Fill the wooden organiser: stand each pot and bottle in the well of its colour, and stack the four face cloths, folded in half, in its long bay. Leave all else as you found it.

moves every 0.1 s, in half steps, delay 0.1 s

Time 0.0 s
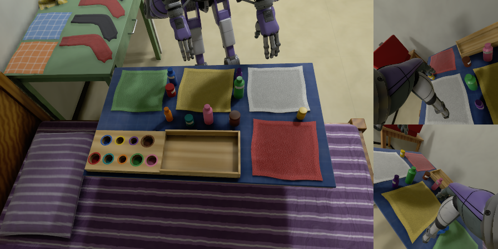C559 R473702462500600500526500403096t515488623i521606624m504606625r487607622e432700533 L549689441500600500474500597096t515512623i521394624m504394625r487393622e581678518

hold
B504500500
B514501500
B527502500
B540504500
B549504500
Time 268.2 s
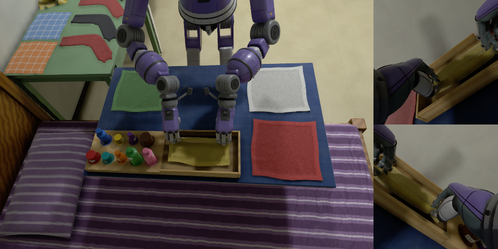C559 R458736370500598479496479402000t516544622i523557626m504556625r487551622e416683465 L504736366497598479513521597000t518456621i523439625m504442625r487446622e554692460

R498506489t499487502i498506500m500508500r500510500 L500506490t497514503i498496500m500494501r500489500
R500502490t499491502i499501499m501503500r500506500 L500502490t498512503i499500500m500498501r500495500
R500498490t500486502i499506500m501508501r500509500 L500500490t498517502i500494500m500493500r500493500
R500498490t500488501i500510500m500509500r500509500 L500498490i500493500m500492500r500493500
R499496492t500491500i500509500r500509500 L499496492t500507500m500493500r500493500
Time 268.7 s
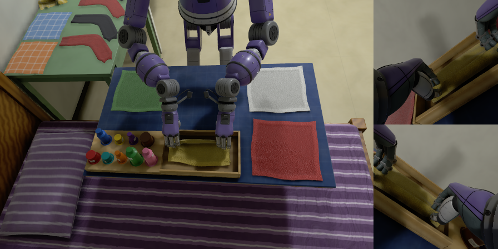C559 R458738367500598479496479402013t515533624i521560625m504561625r487561622e418682463 L503738363497598479513521597017t515469625i521437626m504437626r487437622e552691458

R498494496 L499492494
R498488496t500499500 L500488497
R498482499 L500482500
R500470500 L500470500
R499458502502500501500 L502458501503500500500
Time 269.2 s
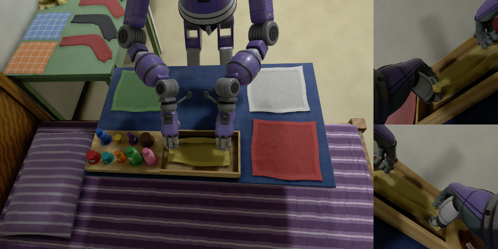C559 R458735366500598479496479402031t515524625i521569625m504570625r487569622e417681462 L503735362497598479513521597031t515476624i521431625m504431626r487430622e552690457

R499452514 L505452514
R502454531504500501500t500497500i500503500m500503500r500503500 L508454530504500501500t500502500i500498500m500498500r500498500
R507466552507500500500t500492500i500508500m500508500r500509500e469494515 L510466551507500500500t500507500i500492500m500492500r500492500
R511478567507500500500t500487500i500513500m500513500r500512500e469498522 L512478565508500499500t500513500i500487500m500487500r500488500
R512486575510500500500t500488500i500511500m500511500r500512500 L514486577510500497500t500512500i500488500m500488500r500488500e538510532
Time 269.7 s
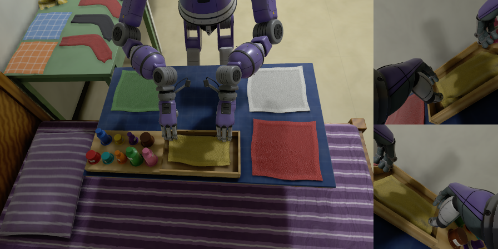C559 R459723374499598482496482402041t515519625i521575625m504575625r487576622e410679466 L505723370497598483513518598040t515480625i521426625m504425626r487425622e559691461

R511488577510500500500i500507500m500507500 L513488578510500497500
R511490577510500500500 L513492578510500500500
R509496576507500500500 L511496577507500500500
R509502580506500499500 L508502577506500499500
R506508581504500501500 L507508579506500499500
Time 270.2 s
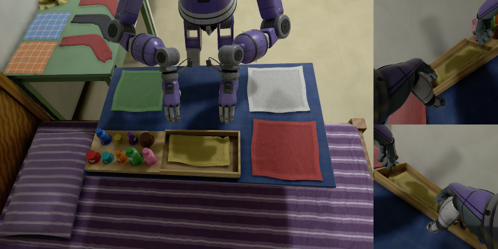C559 R462720396499599489496489401060t515509625i521584625m504584625r487585622e403682475 L509720392498599489514511598059t515490625i521416625m504416626r487415622e568694472

R507510579504500501500e481504536 L507512579
R507512579 L507512579504500498500
R507512576503500500500 L505510578
R507512579506498499500 L507512579504500501500e528502550
R505510575 L507512576504500501500e528498547
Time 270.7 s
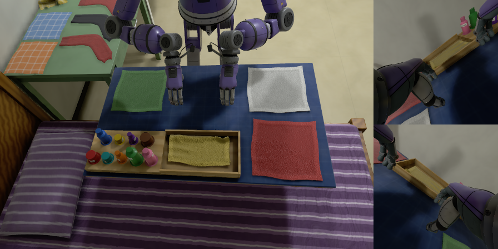C559 R464723416500600491496491400060t515509625i521584625m504584625r487585622e400683484 L510723411499600492514508599059t515490625i521416625m504416626r487415622e573696484

R505510568 L505510568
R504508560502500501500 L505508558503500500500
R504508550 L504508550
R502506541503500500500e496500516 L504506542
R502504531e495498511 L504504532501500498500
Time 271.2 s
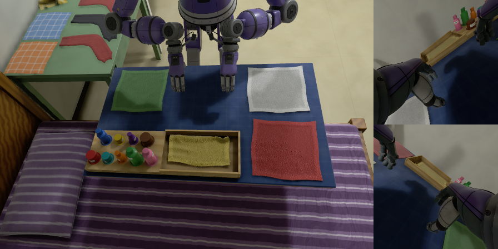C559 R465725434500600493497493400060t515509625i521584625m504584625r487585622e397685494 L512725430499600494514506599059t515490625i521416625m504416626r487415622e579695497

R502504521502500501500e500500507 L500504520
R502504511 L499504512
R501502506 L501502506
hold
hold
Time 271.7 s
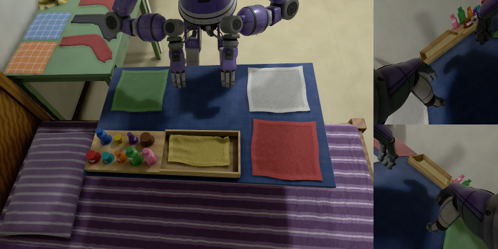C559 R465726439499600495497495400060t515509625i521584625m504584625r487585622e396685496 L513726435499600495514505599059t515490625i521416625m504416626r487415622e580694501

hold
B500498500
B501493500
B502485500
B503478499
B504473499
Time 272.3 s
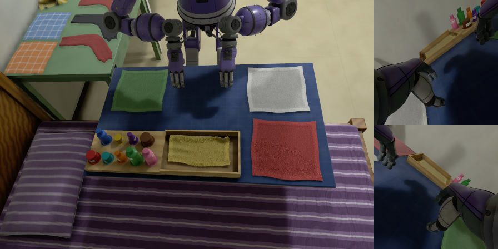C559 R463726439499600495497495400060t515509625i521584625m504584625r487585622e393685496 L510726435499600495514505599059t515490625i521416625m504416626r487415622e577694501

B504470499
B504469499
B504469499
B504472499
B503476499
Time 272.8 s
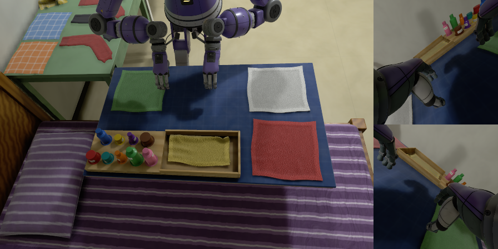C559 R445726438499600495496495400060t515509625i521584625m504584625r487585622e377685496 L493726434499600495514505599059t515490625i521416625m504416626r487415622e560694499

B503482500
B502489500
hold
hold
R502500501 L502500501 B500500500
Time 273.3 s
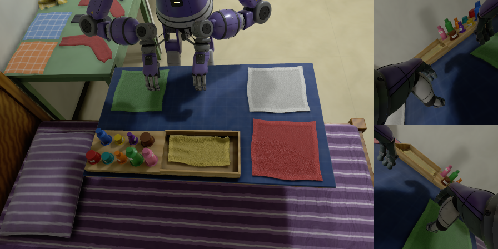C559 R436726438499600495496495400060t515509625i521584625m504584625r487585622e368685496 L484726433500600495514505599059t515490625i521416625m504416626r487415622e552694499

R494502501 L494502501
R484502501 L484502501
R475504504 L475504504
R464508509 L464508509
R449512510 L449512510
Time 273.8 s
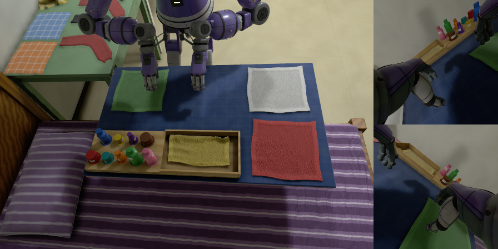C559 R433727438499600495496495400060t515509625i521584625m504584625r487585622e365683497 L481727434499600495514505599059t515490625i521416625m504416626r487415622e549696499

R437514512503500500500 L436514510503500500500
R433514514 L432514512
R433514514 L435514512e445516495
R433514514 L436514513
R435514512503500500500 L435514512
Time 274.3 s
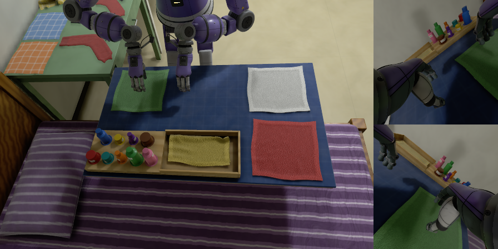C559 R417730442499600496496496400060t515509625i521584625m504584625r487585622e352669505 L464730437500600496514504599059t515490625i521416625m504416626r487415622e533702498

R432516512 L431516514502500501500
R432516512 L432514512
R437514512 L437514512502502501500
R440514511 L440514511e453502490
R450510508503502500500 L449510510e466500478
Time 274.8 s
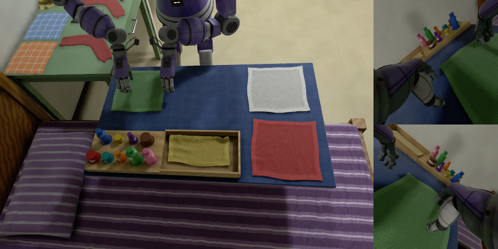C559 R397735446500600497496497400060t515509625i521584625m504584625r487585622e343650511 L444735441499600497515503599059t515490625i521416625m504416626r487415622e514704498

R455508507 L457508508e474498471
R465508507 L466508505502500501500e478498479
R473506507 L474506506e480498490
R482504504 L484504506e489500492
R489502502 L489502502500500500500e494500488
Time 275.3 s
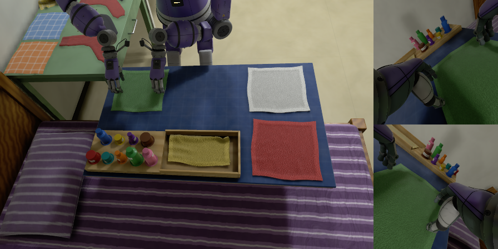C559 R388737448500600498495498400060t515509625i521584625m504584625r487585622e342644512 L435737443499600498515502599059t515490625i521416625m504416626r487415622e509704494

Le497500490
R498500499
hold
hold
R500506500 L499506502
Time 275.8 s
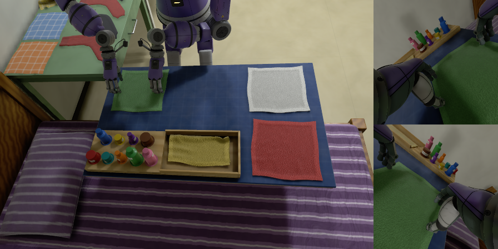C559 R386737448500600498495498400060t515509625i521584625m504584625r487585622e341643512 L433737443499600498515502599059t515490625i521416625m504416626r487415622e508704492

R498512499 L499512502
R498516499 L497516500
R500518500 L500518500
R502516501 L500516500
R500514500 L500514500
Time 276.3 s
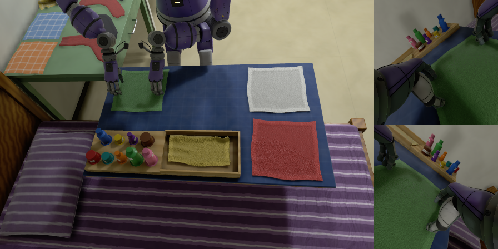C559 R386741448500600498495498400060t515509625i521584625m504584625r487585622e342646512 L433741444500600498515502599059t515490625i521416625m504416626r487415622e509704493

R500512500 L500512500
R500510500 L500510500
R500508500 L500508500
R500506500 L500506500
R500506500 L500506500
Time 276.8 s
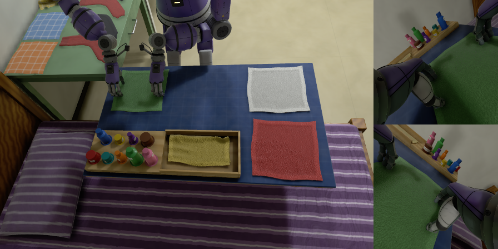C559 R386744448500600498495498400060t515509625i521584625m504584625r487585622e343648512 L433744444499600498515502599060t515490624i521416625m504416626r487415622e509704493

L500506500501500498500
Lt501500500
Rt501500500
Lt501501500
Li500499500m500499500
Rt501503500i500498500m500498500r500498500 Lt501498500i500502500m500502500r500502500
Rt501507500i500496500r500494500 Lt501494500i500503500r500506500
Rt501514499i500493500m500496500 Lt501488500i500506500m500503500
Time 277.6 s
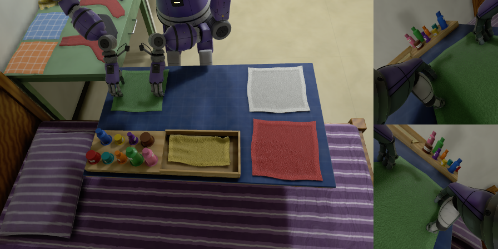C559 R386744448500600499495499400060t515509624i521584625m504584625r487585622e343649512 L433744444500600498515502599060t515491624i521416625m504416625r487416622e508704493

Rt501519498i500490499m500495499r500496500 Lt501483498i500508499m500505499
Rt501521497i500490499m500493499r500497500 Lt501481498i500509499m500506499r500503500
Rt501516497i500491499m500493499r500494500 Lt501482497i500510499m500508499r500505500
Rt501507499m500494500r500493500 Lt501492499i500507500r500506500
Rt500499501r500493500 Lt500499500m500505500r500507500
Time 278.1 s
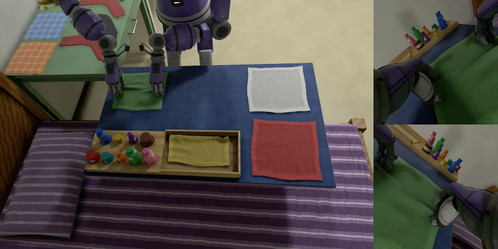C559 R386744448500600498495498400028t516531622i521572624m504576624r487575622e343649512 L433744443500600498515502599030t515470622i521427625m504424624r487424622e509704493

Rt500496502m500497501r500495500 Lt500503501m500504501r500506500
Rt500495502i500499501r500496500 Lt500504501i500502500r500505500
Ri500500501r500499500 Lt500504501i500501500m500502500r500502500
Rt499492501i500503501m500501500r500503500 Lt500507501i500498500m500499500r500496500
Rt499489501i500507500m500503500r500508500 Lt499510501i500495500m500497500r500492500
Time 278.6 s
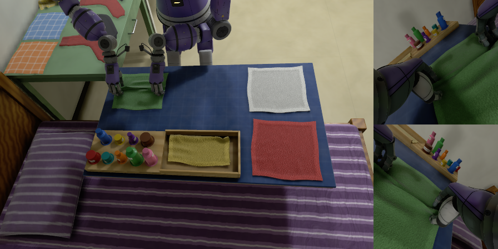C559 R386744448500600498495498400028t516529623i521570625m504573625r487569622e343649512 L433744443500600498515502599030t516472623i521429625m504427625r487432622e509704493

Rt499488501i500507500m500504500r500508500 Lt499511501i500494500m500496500r500491500
Rt500489501i500506500 Lt500510501i500494500m500496500
Rt500490501i500505501m500504501 Lt500509501m500496501
Rt500490501 Lt500509501i500497501
Rt500491501 Lm500497501
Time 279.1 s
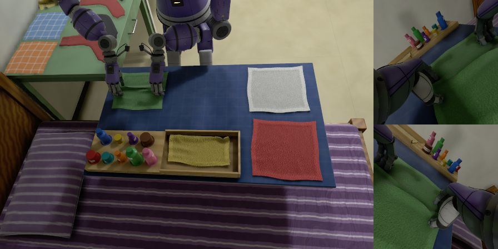C559 R386744448500600498495498400043t515519624i521578626m504577625r487578622e343649512 L433744443500600498515502599044t515481624i521422625m504423625r487422622e509704493

Rt500501500i500499499m500499500r500495500 Lt500500501i500500501m500499500r500504500
Rt501508499i500495499 Lt501493500i500503500m500501500r500505500
Rt501513498i500493499m500497499 Lt501487498i500507499m500503500
Rt501517497i500492499m500495499r500498500 Lt501483497i500509498m500505499r500503499
Rt502522495i499489498m500493499 Lt502478494i500512497m500508498r500503499
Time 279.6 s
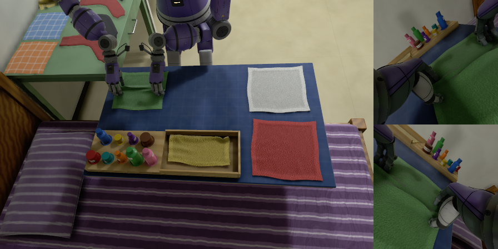C559 R386744448500600498495498400032t515527623i521572625m504575625r487573622e343649512 L433744444500600498515502599032t515473623i521427625m504425625r487427622e509704493

Ri499490498m500493499r500497500 Lt501486496i500509498m500507499r500503500
Rt501506499i500494500r500496500 Lt500496499i500504500r500504500
Rt499497502i500499501m500497500r500495500 Lt499504502m500502501r500504500
Rt499494503r500496500 Lt499506503i500500501m500501501r500504500
Rt499493502i500501500r500499500 Lt500507503i500499501m500500501r500501500
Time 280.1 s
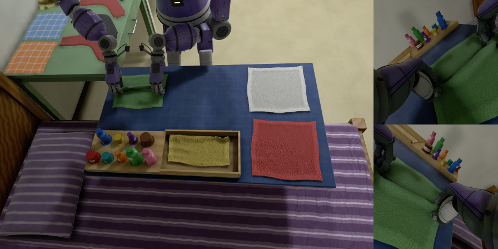C559 R386744448500600498495498400013t516539621i521565624m504569624r487567622e343649512 L433744443500600498515502599016t516463621i521434624m504431624r487432621e509704493

Rt499489502i500504501m500501501r500502500 Lt500509503i500497501m500499501r500498500
Rt499487502i500505501m500502501r500504500 Lt500511502i500496501r500496500
Rt499488502i501506501r500504500 Lt499510502
Rt500489502m500502501 Lt499510501i500497500m500499500
Rt500495502i500501501m500499501r500499500 Lt499506501i500499501m500501501r500501500
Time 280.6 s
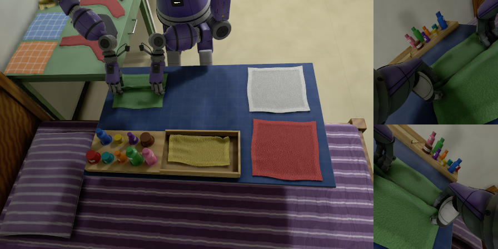C559 R386744448500600498495498400028t515527623i521569625m504570625r487571622e343649512 L433744443500600498515502599027t515473624i521431625m504431625r487430621e509704493

Rt500501500i500499500m500500501r500494500
Rt501507499i500496499m500499500 Lt500498500i500501500r500505500
Rt501511498i500494499m500498499r500495500 Lt501492499i500504499m500502499r500505500
Rt501511498i500494499m500497499 Lt501489498i500505499m500503499r500505500
Rt501516495i500491498m500495499 Lt501484496i500508498m500505498
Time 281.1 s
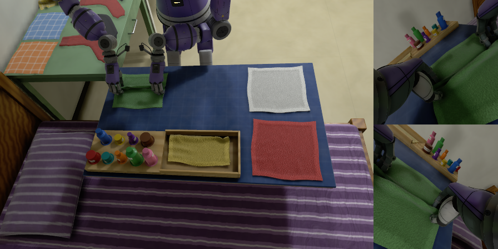C559 R386744448500600498495498400017t516535623i521565625m504568625r487564622e343649512 L433744444500600498515502599022t515469624i521434625m504432625r487435621e509704493

Rt501512496m500495499r500498500 Lt501485496i500508498m500505499
Rt501513495i499491497m500494498 Lt502483493i500511496m500506498r500502500
Rt501508497i499493498m500495499r500498500 Lt501487495m500505499
Rt502515493i499488496m500494498r500498500 Lt502483492i499513496m500507498r500502500
Rt502516493 Lt502482492i499513496
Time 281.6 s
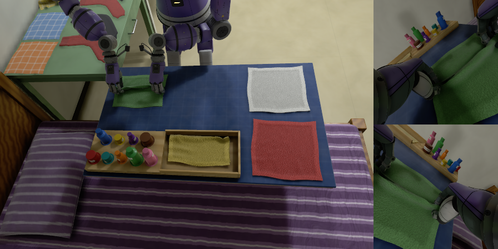C559 R386744448500600498495498400003t516543620i520560624m504563624r487561622e343649512 L433744443500600498515502599005t516458621i521439624m504437624r487438622e509704493

Rt502518492i500487495m500494498r500498500 Lt502481491i499514495m500507498r500502500
Ri500486495m500493498 Lt502480491i499514495r500502500
Rt502518491i500485495r500498500 Li499515495m500507498r500503500
Rt502519491m501493498 Lt502480490
Rm501492498 Lt502479490i500516495m501508498
Ri499484494r500499500 Lr500501500
Rt502520490m500492497r500498500 Li500517494m501508497r500502500
Rt502521490m500492497 Lt502478489m500509497
Lt502477489
Ri498483494
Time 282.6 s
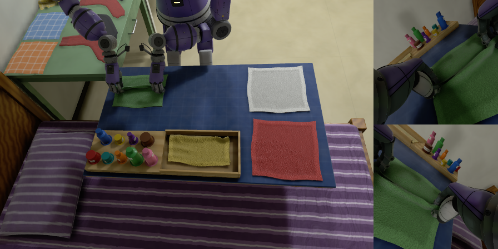C559 R386744448500600498495498400002t517544621i522560625m504561625r487557622e343649512 L433744443500600498515502599003t517457622i521440625m504440625r487443622e509704493

Rr500499500 Li499517494r500501500
Rm500491497 Li499518493r500502500
Rt502522489 Lt502477488m501509496
R500500500i499482493r500499500 L502504501t502476488
R500496500500498500500 L502498501
R498484499498498499500t502523489m501491496 L500486500500498500500
R500470497r500499500 L498472499499498502500m500509496
R501458496496500499500 L498458496497500500500i498518493
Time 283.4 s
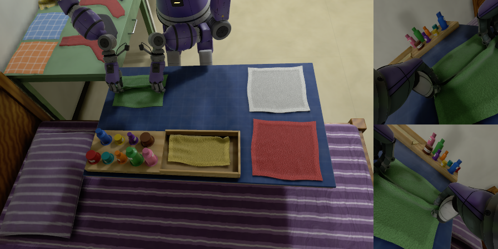C559 R386741448500600497496497400001t517544622i521560625m504560625r487556622e342646512 L433741443500600498514502599002t517457622i522440625m504441625r487445622e508704493

R501446491494500501500t502523488i498481492 L499446492494500501500e492496487
R501442486493498500500m500491496 L498442486492498501500e491496481
R499442477493498500500 L497442480492500501500r500501500
R499444474490500500500 L497444473492500501500i499519493
R498444472490500500500r500499500 L497444470490500500500
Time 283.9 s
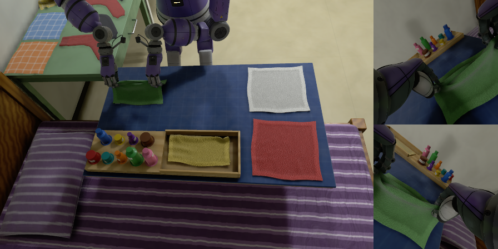C559 R386728444500600492497492400001t515544622i518560625m504560625r487555622e340636511 L432728440498600492514508599002t517457622i521440625m504441624r487445622e506703490

R504450471490500500500 L503450472490500500500t502476488m501509497
R513460472493500500500 L513458472493500500500i499519492
R524468470493500500500 L524468470494500501500t503475487r500501500
R537476470 L534476470m500509496
R544484470497500500500 L545486471497500500500e537500482
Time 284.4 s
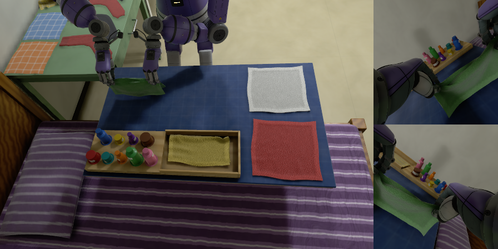C559 R389715436500599484497484401001t515544622i518560625m504560625r487554622e340633510 L435715432498599485514516598001t516457622i520441626m504442625r487446622e505702485

R551492470e512568479 L553492471e546498484
R557494469 L555496471e547498490
R558494470 L557496469e546498491
R557496472 L558496470e547496492
R557496472 L557494472e547494492
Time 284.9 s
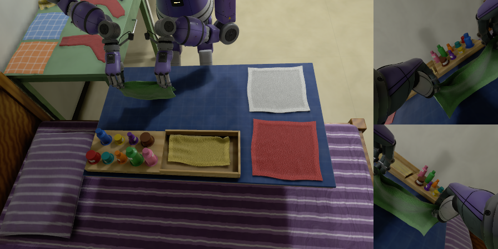C559 R403712428500599483497483402001t515544622i518560625m504560625r487554622e344652504 L449713424497599483514517598001t516457622i520441626m504442625r487447622e517702481

R557496472 L557496472e547492492
R558496470 L558496470
R558494470 L558496470
R557496469 L557496469
R555498471 L555498471
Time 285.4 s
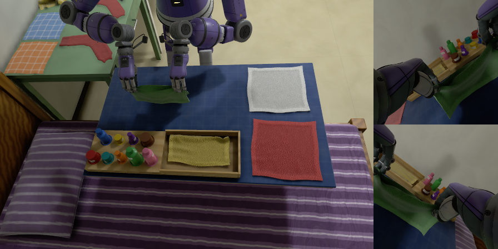C559 R419711419500599483497483402001t515544622i518560625m504560625r487554622e355670493 L465711415497599483514517598001t516457622i520441626m504442625r487447622e530700479

R557498469 L554498470
R555498468 L554500470
R553500467500500500500e552524451 L555500465501500498500
R553502464 L555502465503500500500
R553502464503500500500 L553502464e541478490
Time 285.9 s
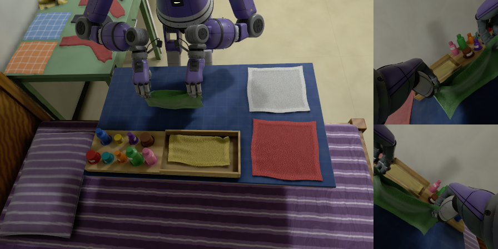C559 R435711410500599483497483401001t515544622i518560625m504560625r487554622e372682477 L481711406498599484514516598001t516457622i520441626m504442625r487447622e544695478

R553504467 L552504466e540476492
R552502466 L552502466
R551502467500500500500 L551502467503498500500
R549504469 L549502469
R544502470500500500500 L545502471
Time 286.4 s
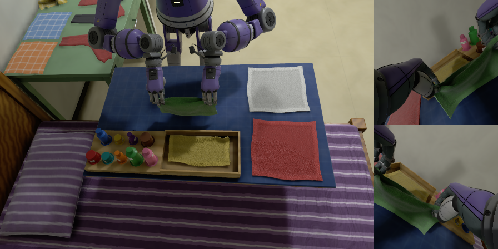C559 R449712401500599485497485401001t515544622i518560625m504560625r487554622e384684469 L494712397498599486513514598001t516457622i520441626m504442625r487447622e553690476

R539502474501500498500 L539502474500500500500
R531500481 L530502479
R524500483500500500500 L524502483500500500500
R515502489e515494486 L517502490
R510500493 L513500492
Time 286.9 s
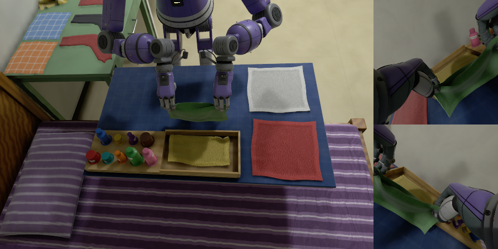C559 R458712394500599486497486401001t515544622i518560625m504560625r487554622e395685462 L504712390498599487513514598001t516457622i520441626m504442625r487447622e558686475

R507500497
R503500500
L500500500
hold
hold
hold
